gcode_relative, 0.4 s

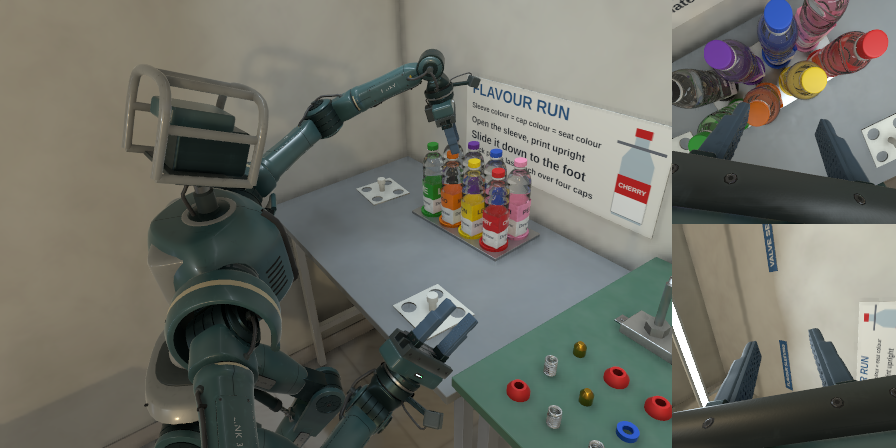R 411 -275 256, 75 17 64, 62 14 -77, 50. L 605 313 268, 25 -7 -97, -31 -95 -1, 69. Base. Camera 224 -805 788, 4 85 -53, 98 -12 -13

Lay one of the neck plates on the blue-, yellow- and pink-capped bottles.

T2 G91 G1 X-38.7 Y-73.5 Z1.0 A-0.6 B-4.1 C5.2 S65.7
